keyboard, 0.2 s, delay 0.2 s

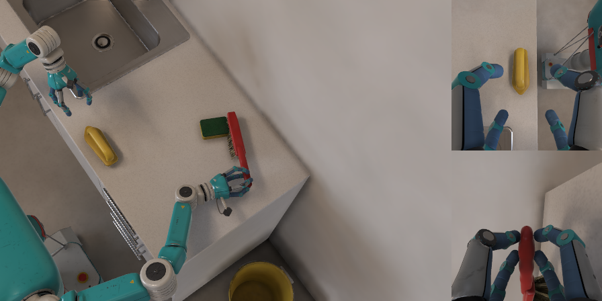R 233 1704 632, 93 5 37, -28 75 60, 27, tips 0 -19 122, 21 0 122, 0 21 122, -20 0 122. L -312 1526 790, 31 85 -42, -21 -38 -90, 80, tips 0 47 123, 46 0 123, 0 -46 123, -47 0 123. Camera 1775, 9 92 39, 100 -9 0

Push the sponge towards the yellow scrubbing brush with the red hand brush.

R> a8 w5 q7 x15
